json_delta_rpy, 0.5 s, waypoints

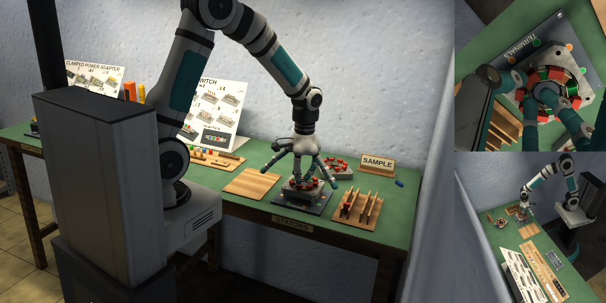R 489 -153 96, -1 -2 -100, 98 17 -2, 21, tips 0 -19 146, 112 -36 130, 11 15 147, -11 15 147, -112 -37 130. Base. Camera -477 -632 644, 72 57 -40, 62 -78 0

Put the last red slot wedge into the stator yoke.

{"arm": {"position": {"x": 23.9, "y": -139.1, "z": -12.8}, "rotation": {"roll": 1.2, "pitch": -0.5, "yaw": 1.0}, "grip": 0.14, "thumb": {"thumb_x": 0.0, "thumb_y": -0.1, "thumb_z": 0.0}, "index": {"index_x": 0.2, "index_y": -0.1, "index_z": -0.2}, "middle": {"middle_x": 0.6, "middle_y": 0.4, "middle_z": 0.0}, "ring": {"ring_x": -0.1, "ring_y": 0.6, "ring_z": 0.0}, "little": {"little_x": -0.6, "little_y": 0.1, "little_z": -0.6}}, "base": {"forward": -0.1, "left": 0.1, "turn_left": 0.0}}
